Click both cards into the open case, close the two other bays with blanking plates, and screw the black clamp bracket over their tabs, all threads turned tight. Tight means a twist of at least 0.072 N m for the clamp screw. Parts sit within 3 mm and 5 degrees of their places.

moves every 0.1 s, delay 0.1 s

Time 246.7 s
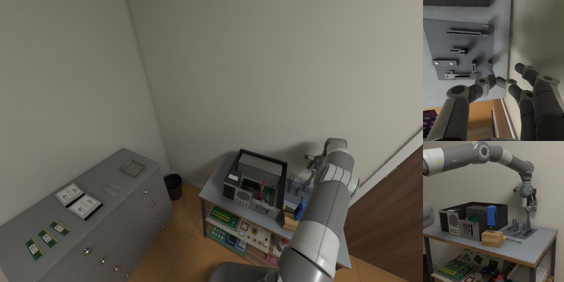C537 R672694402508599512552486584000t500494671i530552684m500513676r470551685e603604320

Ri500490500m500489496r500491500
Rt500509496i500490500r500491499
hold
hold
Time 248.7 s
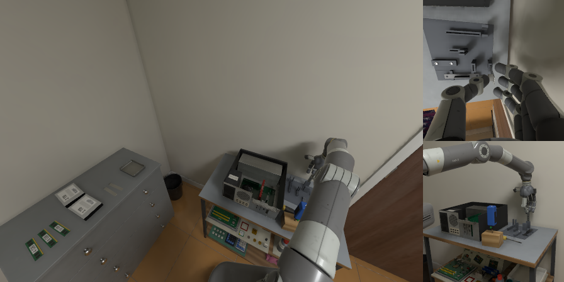C537 R672694402508599512552485584017t500480677i530511678m500520679r470511678e603604320

Rt500504499m500494499
Rm500494499
hold
Rt500501500
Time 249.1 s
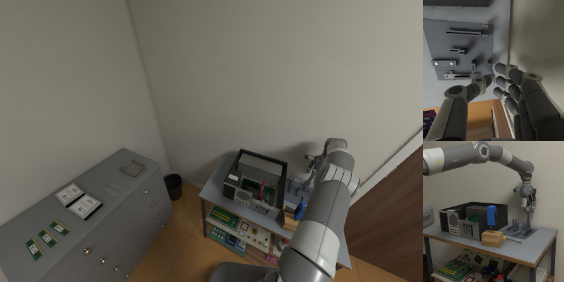C537 R672694402508599512552485584007t500484676i530511678m500514678r470511678e603604320

hold
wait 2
Rt500505500i500580500m500495500r500579500
Ri500614478r500614479
Rt500505500m500495500
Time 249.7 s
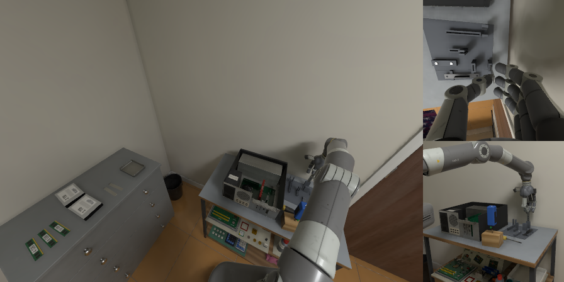C537 R672694402508599512552485584004t500485676i530522682m500513678r470522682e603604320

Rt500503499i500554473m500495498r500554473
R502498504t500505497i500529483m500484492r500525484
Rt500509495i500518490m500474487r500515490
Rt500510495i500510494m500473487r500510493
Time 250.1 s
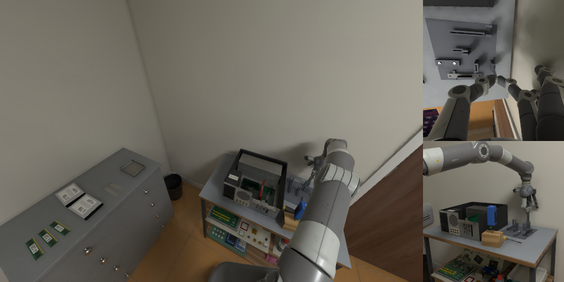C537 R671694401506599511552488585000t500492675i530595677m500515680r470599676e604604321

Ri500506497r500512493
Ri500505498r500513492
Ri500505498r500514492
R502495505i500505498
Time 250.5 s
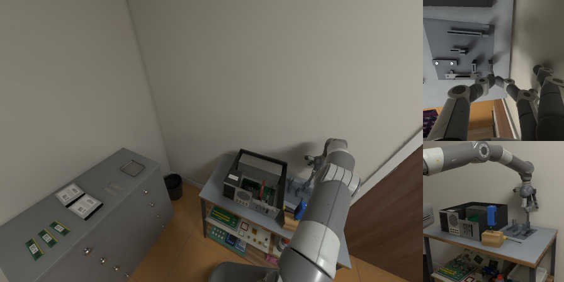C537 R671694401507599512552486584000t500492674i530591678m500510678r470595678e604604321

R502488504
R502475504i500505498r500511493
R502461504r500510494
R500451503503500498500r500508495
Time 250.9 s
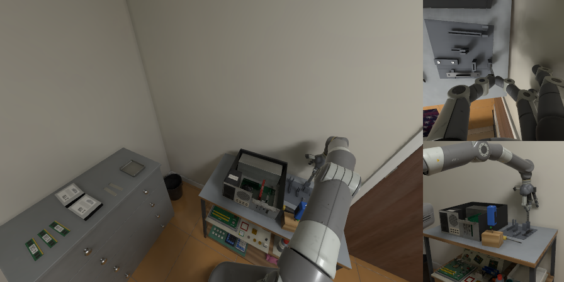C537 R671689401507599511552487584000t500492674i530589679m500510678r470594678e603602320

R498446502505499495500r500503498
R494445499507499493500
R488448495507499493500r500501499
R482454489507499494500
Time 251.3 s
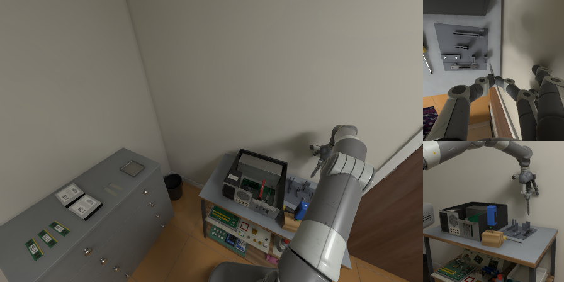C537 R670668401513598517551479583000t500492674i530591678m500510678r470595676e598584315

R474461484507499495500
R466469480506499495500
R459480477504499497500e470455465
R455490475503499498500
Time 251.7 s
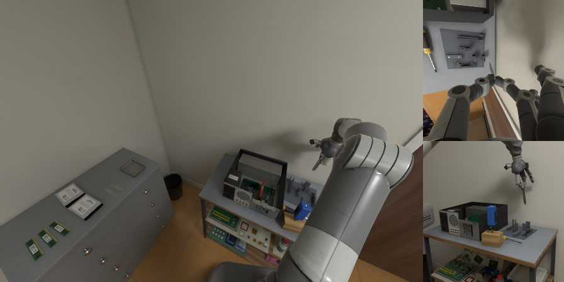C537 R660650395521594528547465581000t500492674i530594677m500510678r470595676e585559302

R455496474502499499500
R454498474501499500500
R454500474500498500500
R454501474499498501500
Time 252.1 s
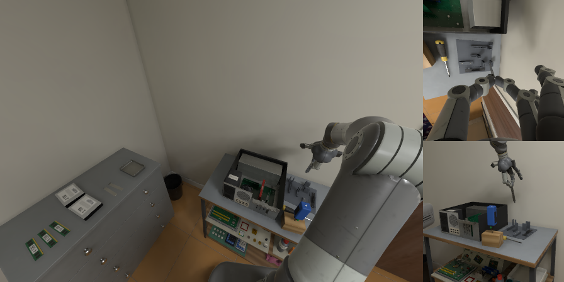C537 R640647384523592532545460580000t500492674i530594677m500510678r470595676e572544287

R454501474498499503500
R454500475496499504500
R454500475495499504500
R455501475494499505500
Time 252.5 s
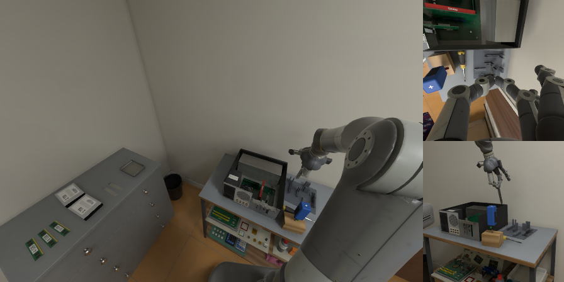C537 R619647372521593531544463582000t500492674i530595677m500510678r470595676e560536276

R455501476493498505500
R456502476492498506500
R455504476492499506500
R458510478491499506500
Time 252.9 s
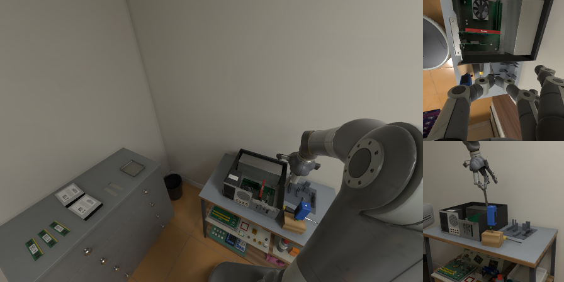C537 R599648361514596523544473586000t500492674i530595677m500510678r470595676e551533267

R466520482491499506500
R477525488493500504500
R489521494496500502500
R497513498
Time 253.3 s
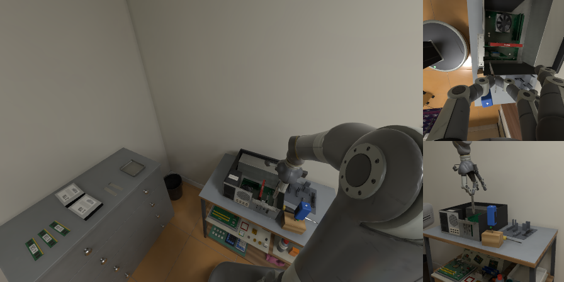C537 R584655352507599513545486588000t500492674i530595677m500510678r470595676e549533267

R500507500
R500504500
hold
R500500500
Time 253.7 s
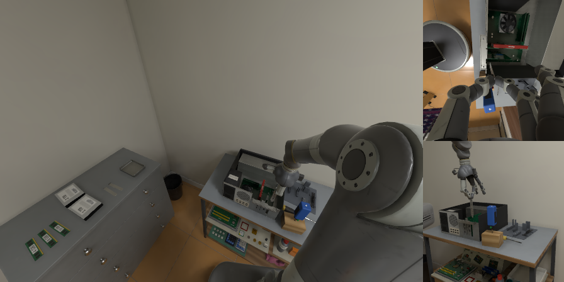C537 R583659352506599511545487588000t500492674i530595677m500510678r470595676e550533269

hold
hold
R500505500
R500513499
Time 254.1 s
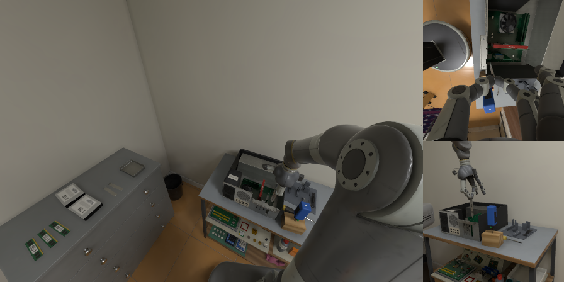C537 R583660352506599512545487588000t500492674i530595677m500510678r470595676e550533269

R500524499500500501500
R499534499
R499540498
R498541497500500500500
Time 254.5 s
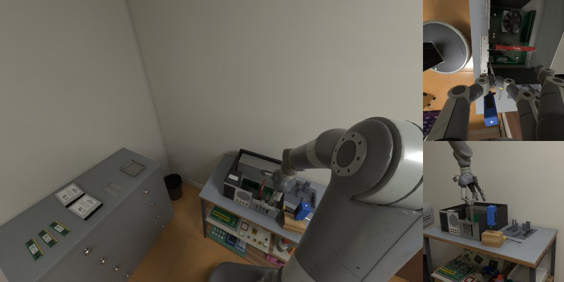C537 R583672351505599511545488589000t500492674i530595677m500510678r470595676e554535275

R498537497
R499532497
R499524498
R499517499
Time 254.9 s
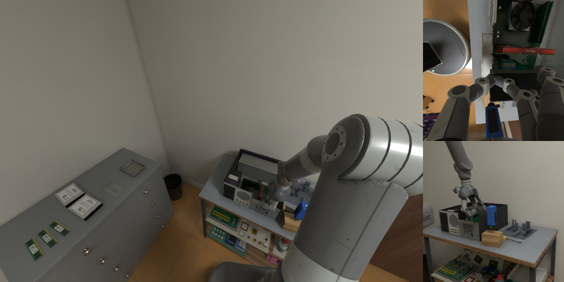C537 R582688350505599511545488589000t500492674i530595677m500510678r470595676e559540286

R500512499
R500509499
R500505499
hold
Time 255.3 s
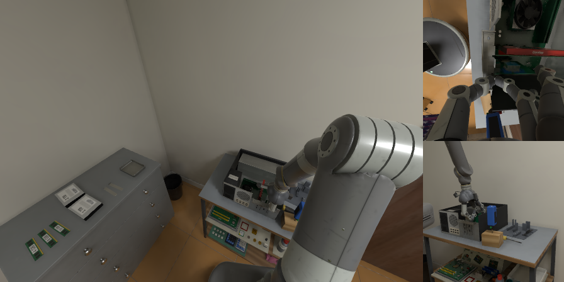C537 R582693350505599511545488589000t500492674i530595677m500510678r470595676e561542290

hold
hold
R500499501t500505497m500489495
R500498501t500499500m500499500
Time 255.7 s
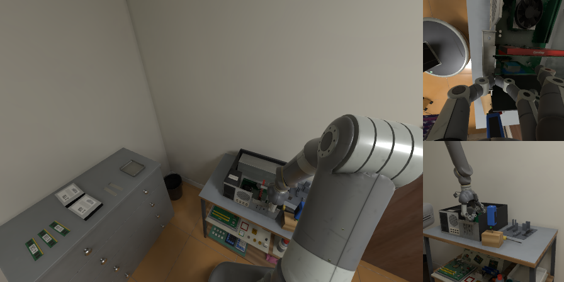C537 R582693350505599511545488589000t500492674i530595677m500510678r470595676e561542290

R500498500t500499500m500501500
R500498500t500498500m500503500
R500497500t500497500m500504500
R500496500t500491500i500509496m500508499r500509496
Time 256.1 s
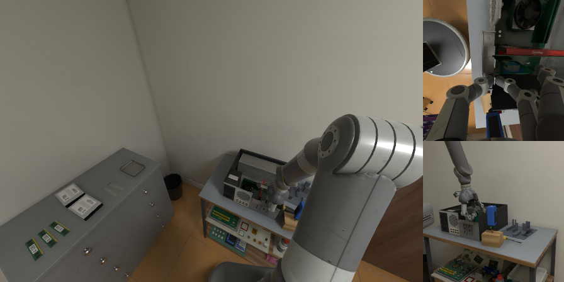C537 R582692350505599511545488589000t500489675i530595677m500513679r470595676e561542290

R500492500t500489501i500517491m500508500r500517491
R500486500i500518489m500506500r500520488
R502477500i500515490m500502500r500519486
R504470501i500513491r500513490
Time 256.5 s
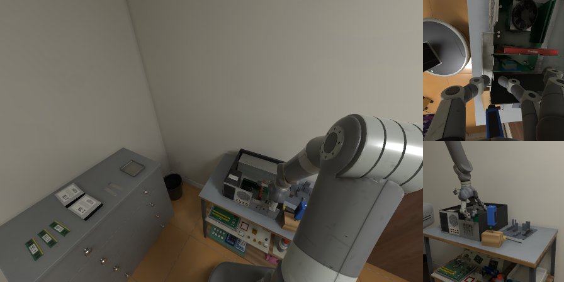C537 R582687350505599511545488589018t500479675i530610668m500520678r470611667e559540287

R505475501i500512491r500510492
R504486501t500499500
R502493502i500505496r500503497
R501496501
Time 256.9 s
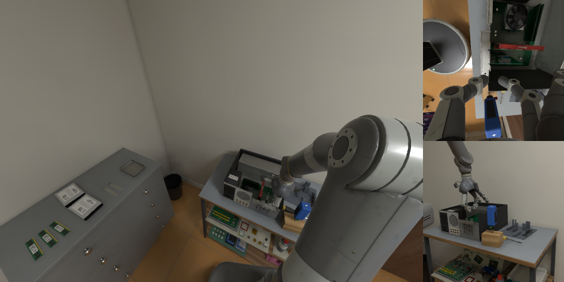C537 R584678351505599511545488588019t500478676i530623659m500520678r470623658e557537280

Ri500501499r500501499
hold
hold
Rt500496501i500502498m500504501
Rt500480506m500520505
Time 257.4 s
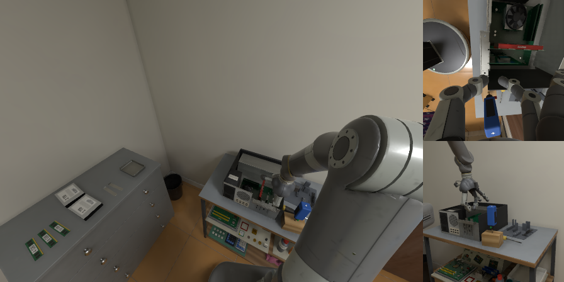C537 R584677351505599511545488589020t500477676i530623659m500520678r470625657e557537279

Rt500460507m500545506
Rt500442502m500560500
Rt500447496m500552495
hold
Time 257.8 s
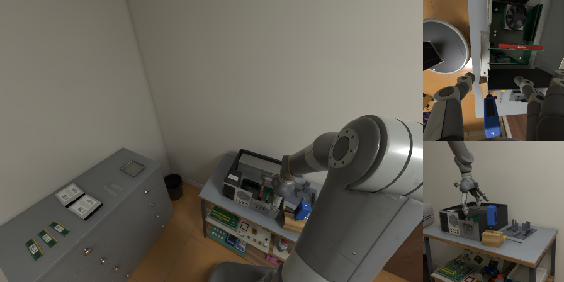C537 R584677351505599511545488589109t500436683i530623659m500569684r470625657e557537280

Rt500479494m500514496
hold
hold
R506499502501505501500t500506499i500502498m500492500
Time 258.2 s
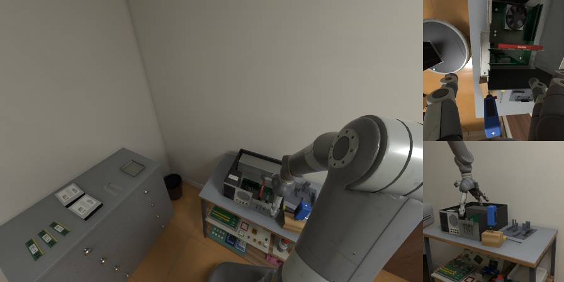C537 R584677351505599511545488589152t500409677i530623659m500590678r470625657e557537280

R513499503503510501500t500511500m500488500
R518499504504514501500t500510499
R521499505504517501500t500509499m500490499
R522499506505518502500t500508499m500490499
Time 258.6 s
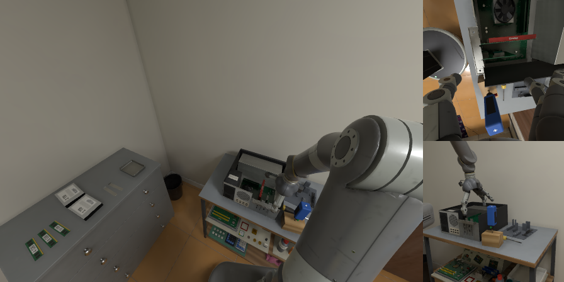C537 R590677352506599514559485579137t500418676i530622659m500578679r470625657e558537280

R522499506505518502500t500508500m500489500
R522498505505518501500t500507500m500488500
R521498506505517501500t500507500m500488500
R521498506505517501500t500507500m500488500
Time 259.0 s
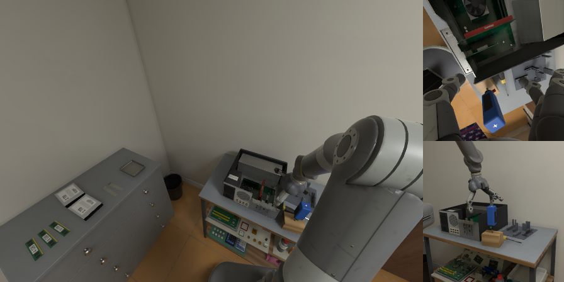C537 R600676355508598520579482558115t500427676i530622659m500565678r470625657e560538281

R521499505505518501500t500507500m500488500e507503502
R522499505504518501500t500508499m500488500
R522499506504518502500t500509500m500488497
R521499506505517502500t500509499m500488491
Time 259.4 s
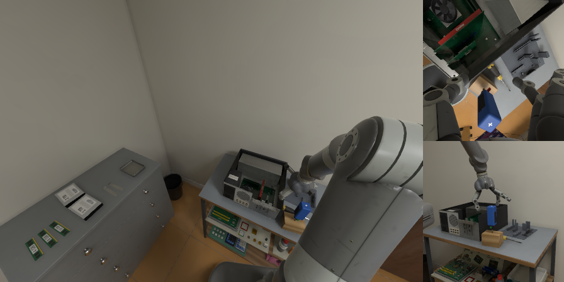C537 R610676358512597523592481533093t500435676i530622659m500551678r470625657e563539283

R520499506505517501500t500510500m500489488
R521499505504518501500t500510500m500495493
R520499506504518502500t500510500m500498495
R520499506504518502500t500511496
